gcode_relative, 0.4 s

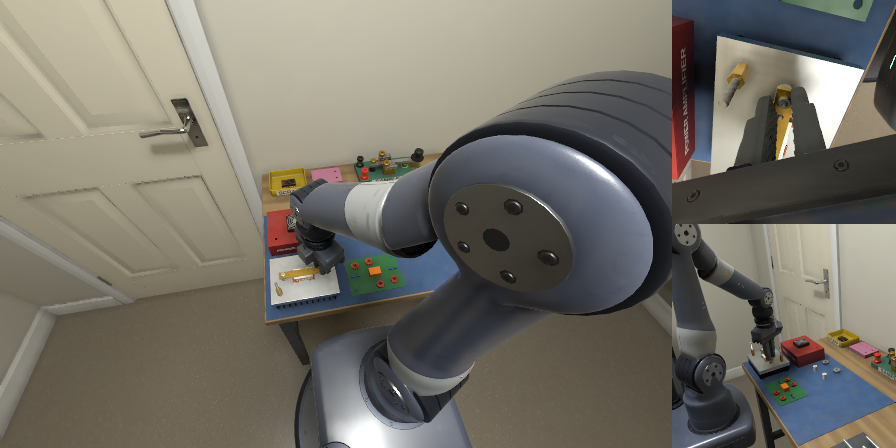R 309 126 71, 1 0 -100, -86 -51 0, 15. Base. Camera 14 141 624, 60 -10 -80, -17 -99 0

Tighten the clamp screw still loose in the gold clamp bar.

G91 G1 X-0.6 Y0.4 Z-0.4 A0.0 B0.0 C0.2 S0.0
